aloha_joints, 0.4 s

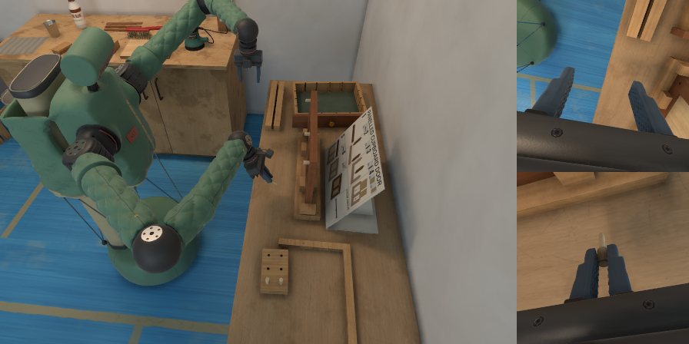R joints 108 50 -108 127 65 -76 -94, 706 -179 99, 50 -4 -87, -8 -100 0, 12. L joints 121 51 -97 119 -66 95 -28, 621 199 301, 0 0 -100, 100 -8 0, 64. Torso joints 498. Base. Camera 721 -1030 1096, -4 66 -75, 100 3 -3
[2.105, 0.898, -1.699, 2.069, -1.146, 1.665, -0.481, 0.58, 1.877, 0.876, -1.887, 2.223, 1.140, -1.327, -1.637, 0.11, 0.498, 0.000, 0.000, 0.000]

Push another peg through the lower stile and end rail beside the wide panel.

[2.105, 0.899, -1.698, 2.071, -1.146, 1.664, -0.480, 0.58, 1.800, 0.615, -1.913, 2.201, 0.727, -1.441, -1.317, 0.00, 0.499, 0.000, 0.000, 0.000]
